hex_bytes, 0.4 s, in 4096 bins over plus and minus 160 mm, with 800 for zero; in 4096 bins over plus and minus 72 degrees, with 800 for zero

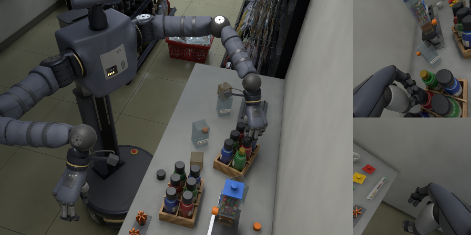R -267 835 465, 1 100 0, -37 0 -93, 38, tips 15 20 125, 23 74 125, 6 74 125, -10 40 66, -22 39 60. L 314 947 860, 0 100 -1, -19 1 98, 7, tips 16 -37 124, 24 -58 125, 7 -59 125, -10 -40 66, -21 -39 59. Base. Camera 1927, 1 70 71, 100 -2 0

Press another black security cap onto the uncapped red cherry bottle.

8008008008008008009AE8008008008008008008008008008008008008008008009DA7E86AB8007F687D6108038E67EF7F86D37E47F76CE7EB800800800800800800800800800
